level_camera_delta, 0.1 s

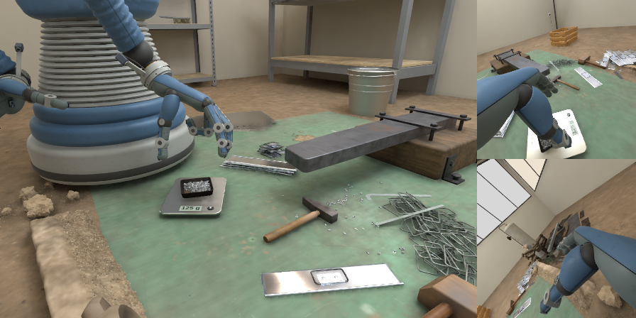R -535 164 727, 87 25 -42, -44 4 -90, 154, tips 26 -17 196, 37 167 199, 7 168 200, -22 168 194. L -130 281 748, 3 93 -37, -100 3 0, 137, tips 27 6 198, 42 -156 199, 12 -156 200, -18 -64 106. Camera 450, -1 38 92, 100 2 0

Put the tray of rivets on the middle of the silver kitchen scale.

done
